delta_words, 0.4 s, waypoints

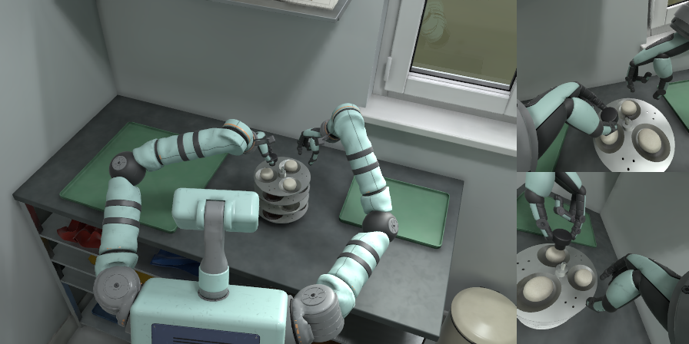R 132 968 1102, -20 97 -13, -51 1 86, 25, tips 13 13 104, 13 65 105, 5 37 61. L 32 940 1071, 48 88 1, 1 0 -100, 15, tips 13 -19 104, 13 -56 105, 5 -38 53. Base. Camera 1155, 0 68 73, 100 0 0

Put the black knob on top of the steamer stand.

R left 39 down 1 away 8 tipnear 1 tipleft 3 open 3t500498500i500502500m500500502 L right 0 close 15t500489497i501510497m500500501 B500500500
